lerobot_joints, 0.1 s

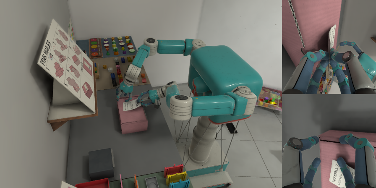R joints 94 32 -78 78 73 -84 -69, 591 -98 885, 35 -12 -93, -65 68 -33, 55, tips 0 -35 123, 35 0 123, 0 33 123, -35 0 123. L joints 99 26 -95 116 26 -84 -15, 491 -24 900, 85 -20 -48, 46 71 53, 2, tips 0 8 122, 7 0 121, 0 -7 122, -7 0 122. Torso joints 346. Base. Camera 659 878 1721, -15 -75 -64, -98 19 0
{"right_j1.pos": 93.8, "right_j2.pos": 32.0, "right_j3.pos": -78.2, "right_j4.pos": 77.6, "right_j5.pos": 73.5, "right_j6.pos": -84.0, "right_j7.pos": -69.3, "right_grip.pos": 43, "right_thumb_x.pos": 0.0, "right_thumb_y.pos": -34.9, "right_thumb_z.pos": 123.4, "right_index_x.pos": 35.3, "right_index_y.pos": 0.0, "right_index_z.pos": 123.3, "right_middle_x.pos": 0.0, "right_middle_y.pos": 33.3, "right_middle_z.pos": 123.1, "right_ring_x.pos": -34.9, "right_ring_y.pos": 0.0, "right_ring_z.pos": 123.4, "left_j1.pos": 98.9, "left_j2.pos": 26.0, "left_j3.pos": -94.7, "left_j4.pos": 115.6, "left_j5.pos": 26.2, "left_j6.pos": -84.3, "left_j7.pos": -15.0, "left_grip.pos": 1, "left_thumb_x.pos": 0.0, "left_thumb_y.pos": 7.9, "left_thumb_z.pos": 122.4, "left_index_x.pos": 6.7, "left_index_y.pos": 0.0, "left_index_z.pos": 121.2, "left_middle_x.pos": 0.0, "left_middle_y.pos": -7.3, "left_middle_z.pos": 121.7, "left_ring_x.pos": -7.0, "left_ring_y.pos": 0.0, "left_ring_z.pos": 121.9, "t1.pos": 345.8, "forward.pos": 0.0, "left.pos": 0.0, "turn_left.pos": 0.0}

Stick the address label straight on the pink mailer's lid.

{"right_j1.pos": 93.5, "right_j2.pos": 31.8, "right_j3.pos": -78.7, "right_j4.pos": 77.4, "right_j5.pos": 73.0, "right_j6.pos": -83.8, "right_j7.pos": -69.2, "right_grip.pos": 51, "right_thumb_x.pos": 0.0, "right_thumb_y.pos": -34.8, "right_thumb_z.pos": 123.4, "right_index_x.pos": 35.4, "right_index_y.pos": 0.0, "right_index_z.pos": 123.2, "right_middle_x.pos": 0.0, "right_middle_y.pos": 42.6, "right_middle_z.pos": 125.3, "right_ring_x.pos": -35.2, "right_ring_y.pos": 0.0, "right_ring_z.pos": 123.4, "left_j1.pos": 100.3, "left_j2.pos": 28.3, "left_j3.pos": -91.6, "left_j4.pos": 114.8, "left_j5.pos": 31.9, "left_j6.pos": -81.2, "left_j7.pos": -18.0, "left_grip.pos": 0, "left_thumb_x.pos": 0.0, "left_thumb_y.pos": 4.9, "left_thumb_z.pos": 120.4, "left_index_x.pos": 1.2, "left_index_y.pos": 0.0, "left_index_z.pos": 118.2, "left_middle_x.pos": 0.0, "left_middle_y.pos": 1.2, "left_middle_z.pos": 116.7, "left_ring_x.pos": -1.5, "left_ring_y.pos": 1.0, "left_ring_z.pos": 118.9, "t1.pos": 345.5, "forward.pos": -0.2, "left.pos": 0.0, "turn_left.pos": 0.0}
